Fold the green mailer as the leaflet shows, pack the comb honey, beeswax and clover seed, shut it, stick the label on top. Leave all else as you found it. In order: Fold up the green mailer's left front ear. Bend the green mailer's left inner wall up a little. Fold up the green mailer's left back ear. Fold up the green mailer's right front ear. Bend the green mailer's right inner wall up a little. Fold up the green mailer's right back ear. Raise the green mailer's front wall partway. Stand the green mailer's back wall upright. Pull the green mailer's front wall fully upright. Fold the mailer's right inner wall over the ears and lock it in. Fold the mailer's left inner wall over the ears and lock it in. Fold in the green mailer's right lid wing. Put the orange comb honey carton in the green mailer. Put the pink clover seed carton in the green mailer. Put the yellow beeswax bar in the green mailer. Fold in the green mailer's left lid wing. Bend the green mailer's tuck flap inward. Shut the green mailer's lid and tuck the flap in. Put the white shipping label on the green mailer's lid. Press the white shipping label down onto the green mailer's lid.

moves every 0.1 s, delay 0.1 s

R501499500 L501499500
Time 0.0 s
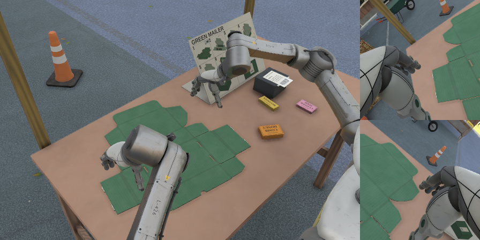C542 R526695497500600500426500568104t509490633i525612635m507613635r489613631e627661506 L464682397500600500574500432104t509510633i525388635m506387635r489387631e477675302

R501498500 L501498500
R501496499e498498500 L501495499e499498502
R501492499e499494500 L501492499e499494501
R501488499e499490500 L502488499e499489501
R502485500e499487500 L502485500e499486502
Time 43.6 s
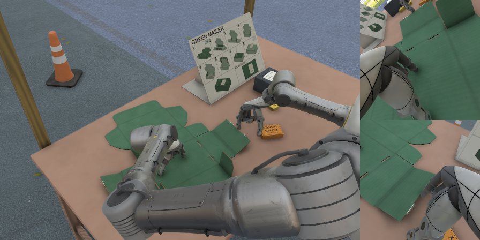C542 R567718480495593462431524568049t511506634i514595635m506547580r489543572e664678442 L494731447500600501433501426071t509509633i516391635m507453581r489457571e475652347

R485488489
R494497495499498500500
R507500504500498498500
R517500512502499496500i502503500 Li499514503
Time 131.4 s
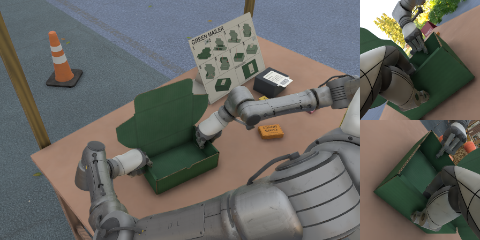C542 R524723463485597522413498450000t516537634i518558634m507549566r489547561e638664467 L471721433525586544423545455000t516462634i519441634m507451568r489453560e473655332

R502501501 L504500500493500511500t503472489i504525488
R503499501i500501500 L505501500492500512500t503471487i504528485
R502498501499499501500t500499500i500501500 L505502500492500513500t503471487i505529484
R502495501t499496500i499504500r500500501 L505501501492500514500t503471487
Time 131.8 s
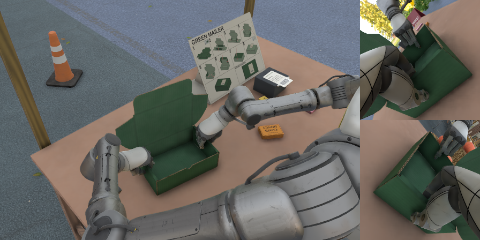C542 R524723463485597521413497450003t516536634i518561635m507550566r489547561e639664468 L471722433510593535417527451000t517461634i518441635m508451566r489453560e469651329

R502489500t499493500i499510500m500498505r500498504 L505502500492500514500t503470487
R502482499499500502500t498490500i498516500m500498508r500497507 L505503500492500514500t503470487i505528485
R501476498499500503500t498489500i499515501m499498509r500497507 L505504500492500514500t503470487
R502474499498500503500t500499500i500502501m499500505r500499506 L504505499494500512500t503469486i505527486
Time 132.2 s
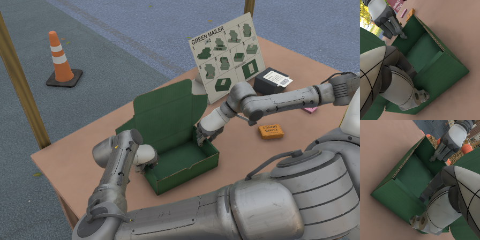C542 R525718463483596520414495449016t515528634i516573635m507547573r489544566e640663469 L472722433491597524414505450000t517462634i518443634m507451566r489453560e466646329

R503474501498502503500t500499500i500499500m500501504r500500504 L503507499t503469486i505526486
R507478503497506503500t500498500i500501500m500500502 L501509498500500500500t503468486
R513483505496512503500m500500502 L500511497502500496500t503468486i505525487
R517487508495516502500m500500502 L500513497502500496500t504468485
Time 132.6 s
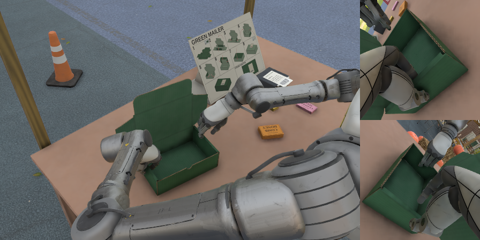C542 R527707464479596518411489455022t514524634i516577635m507547578r489544571e644660471 L472723433485596522414498449000t516463634i518444633m507451567r489453560e465644331

R519489511494518502500t500499500m500500502 L500513497501500497500t504468485
R519490512494519502500m500500502 Lt504467485
R519490512495519502500 Lt504467486
R518490511495519503500 L500513497t504467486
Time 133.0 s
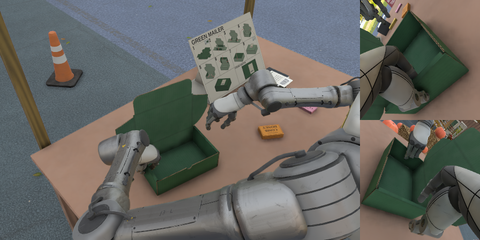C542 R535703468481597515403484480024t514523634i516579635m507547580r489544571e654665465 L472723433487596523414501449000t516463634i518444633m507450567r489453560e466645330

R516490512494519503500 Lt504467486
R513490513493519503500 Lt504467486
R509490515493518502500 Lt504467486
R505490516492518503500 Lt504467486
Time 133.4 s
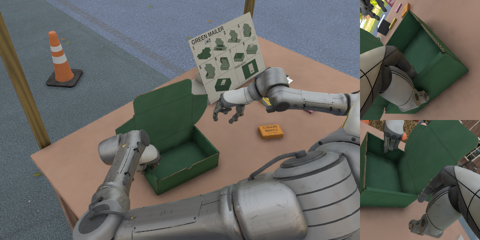C542 R541698473480597511403479509024t514523634i516579635m507547580r489544571e660670457 L472723433487596523414501449000t516463634i518444633m507450567r489453560e466645330

R500490518492517503500 Lt504467486
R497491519491517503500 Lt504467486
R493490521490516504500 Lt504467486
R491491522490516505500 Lt504467486
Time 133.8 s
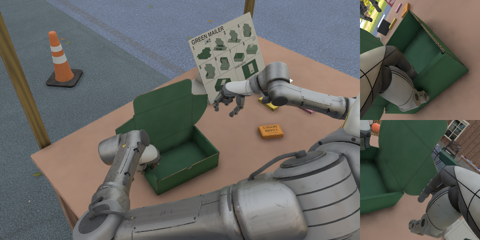C542 R541694481477597503409477535024t514523634i516579635m507547580r489544571e659674452 L472723433487596523414501449000t516463634i518444633m507450567r489453560e466645330

R489491522490515505500 Lt504467486
R489491522490516504500 Lt504467486
R488490522490516504500 Lt504467486
R486492517491514504500 Lt504467486
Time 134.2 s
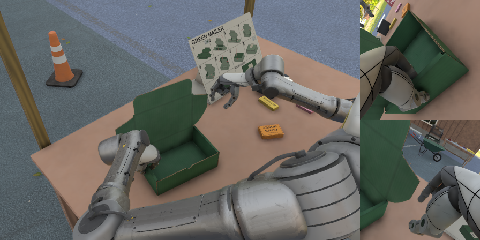C542 R537691490470595494421479558024t514523634i516579635m507547580r489544571e651677450 L472723433487596523414501449000t516463634i518444633m507450567r489453560e466645330

R482495505494510503500 Lt504467486
R481498496497506502500 Lt504467486
R487500495 Lt504467486
Lt504467486
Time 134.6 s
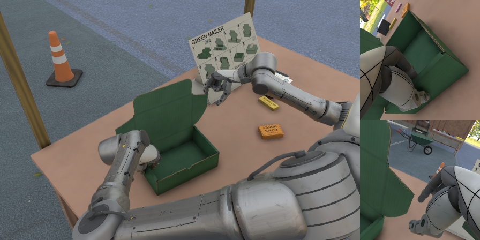C542 R530689491465593490430481569024t514523634i516579635m507547580r489544571e642679448 L472723433487596523414501449000t516463634i518444633m507450567r489453560e466645330

Lt504467486
Lt504467486
Lt504467486
Lt504467486
R498500499 Lt504467486
R498499499 Lt504467486
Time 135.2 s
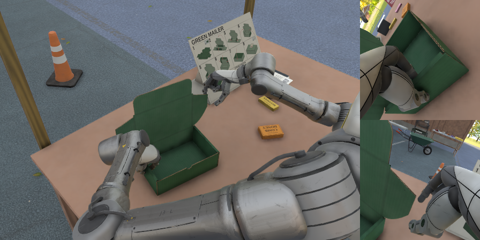C542 R530689491465593491430481569024t514523634i516579635m507547580r489544571e641680448 L472723433487596523414501449000t516463634i518444633m507450567r489453560e466645330

Lt504467486
Lt504467486
Lt504467486
Lt504467486
R498501493 Lt504467486
R497501483 Lt504467486
